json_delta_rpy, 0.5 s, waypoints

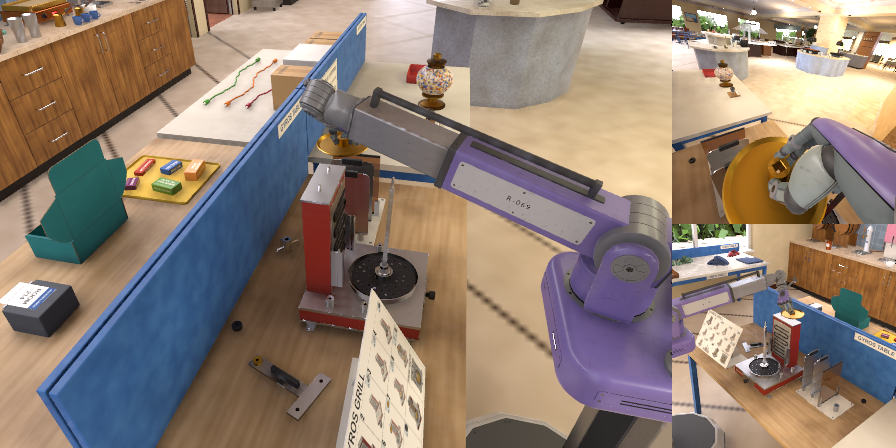R 657 -339 481, 29 -40 -87, -81 -59 0, 23, tips 15 27 122, 24 65 123, 6 64 123, -8 28 65, -17 31 57. Base. Camera 415 760 1021, 19 -79 -59, -97 -23 -1

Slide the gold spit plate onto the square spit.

{"arm": {"position": {"x": -2.0, "y": 0.8, "z": 1.9}, "grip": 0.08, "thumb": {"thumb_x": 3.3, "thumb_y": 21.3, "thumb_z": -7.5}, "index": {"index_x": -2.0, "index_y": -13.0, "index_z": -3.2}, "middle": {"middle_x": -0.1, "middle_y": -9.0, "middle_z": -3.7}, "ring": {"ring_x": -0.2, "ring_y": 0.1, "ring_z": -1.5}, "little": {"little_x": 0.8, "little_y": 0.3, "little_z": 1.4}}, "base": {"forward": -109.6, "left": -1.0, "turn_left": 0.0}}
